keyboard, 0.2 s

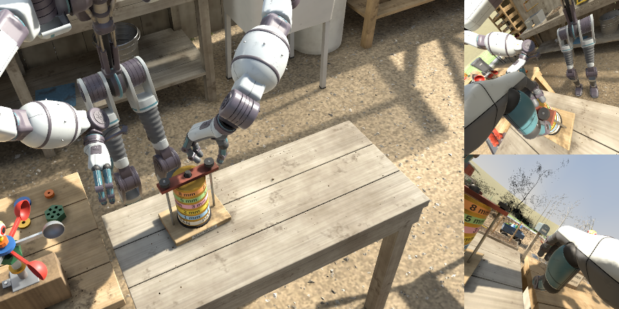R -437 1155 989, 12 80 -59, 16 -61 -78, 50, tips 21 23 153, 33 93 155, 9 93 154. L -122 1058 1045, 2 100 -1, 96 -2 -29, 47, tips 22 -24 153, 34 -91 155, 9 -91 154. Base. Camera 2088, -4 71 70, 100 5 0

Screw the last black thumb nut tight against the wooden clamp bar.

L> d1 q23
